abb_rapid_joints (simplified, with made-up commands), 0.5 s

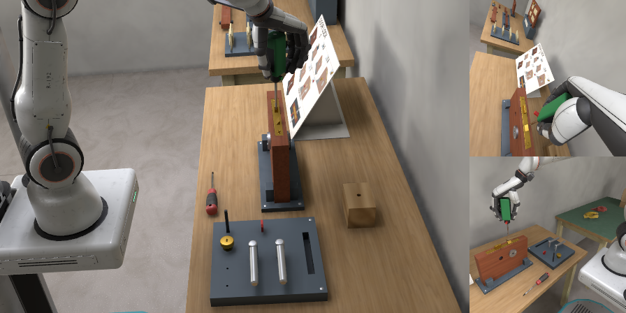R joints -26 7 100 8 49 -49, 563 329 376, -2 -2 -100, 64 77 -2, 35, tips 24 40 176, 30 97 179, 6 96 179, -17 89 173, -39 92 155. Torso joints 567. Base. Camera 503 -978 1021, -4 82 -57, 100 0 -8
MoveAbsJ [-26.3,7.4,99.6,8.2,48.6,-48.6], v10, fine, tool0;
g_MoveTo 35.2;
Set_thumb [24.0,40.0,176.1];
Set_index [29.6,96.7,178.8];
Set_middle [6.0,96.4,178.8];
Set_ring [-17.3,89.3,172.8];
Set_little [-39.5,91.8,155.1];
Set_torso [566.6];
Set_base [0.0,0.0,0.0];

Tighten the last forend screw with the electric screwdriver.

MoveAbsJ [-22.0,3.6,107.3,9.3,43.9,-47.1], v150, fine, tool0;
g_MoveTo 19.9;
Set_thumb [26.2,81.8,159.4];
Set_index [29.2,68.7,169.8];
Set_middle [6.6,82.3,173.7];
Set_ring [-17.3,89.8,172.8];
Set_little [-39.4,92.2,155.1];
Set_base [-0.1,-0.1,0.0];
